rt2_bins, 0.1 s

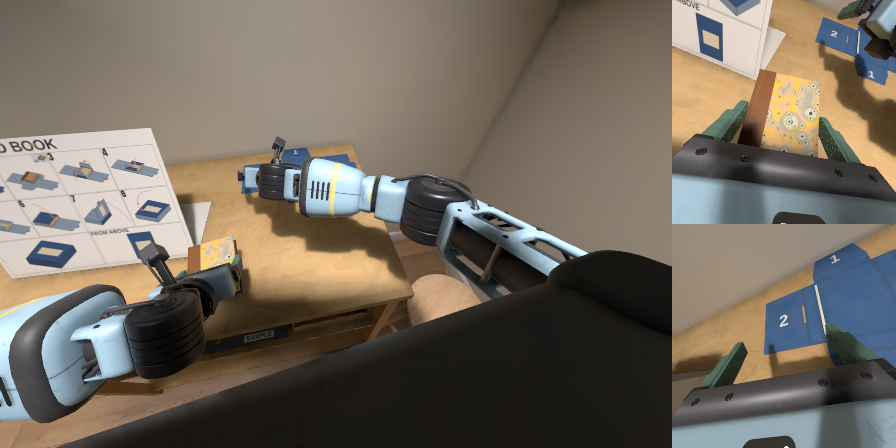R 731 36 76, 82 18 -54, 1 -95 -30, 110. L 457 166 85, 76 7 -64, 8 -100 -1, 96. Base. Camera 184 -21 507, 58 -17 -79, -28 -96 0

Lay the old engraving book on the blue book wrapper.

0 129 122 127 119 129 125 0 128 128 128 128 128 128 57 128 128 128
